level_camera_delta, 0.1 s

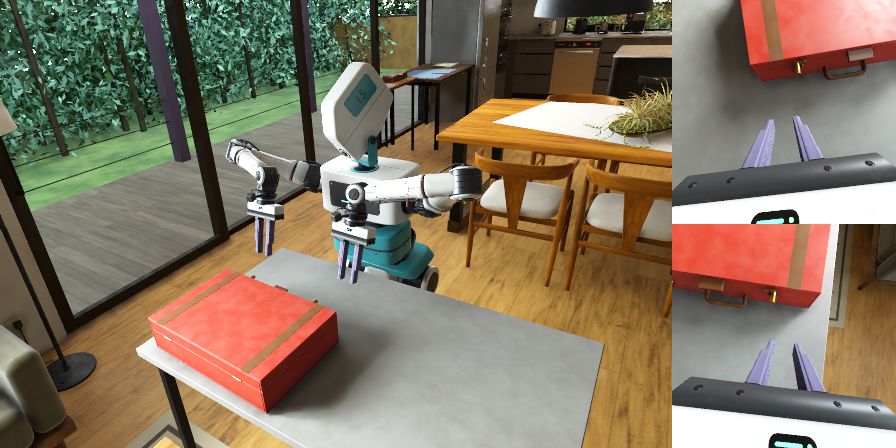R -302 759 1348, -14 96 -26, -81 3 58, 34. L -18 758 1153, -19 96 -23, -80 -1 60, 35. Base. Camera 1672, -3 45 89, 100 7 0

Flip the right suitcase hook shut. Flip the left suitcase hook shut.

done
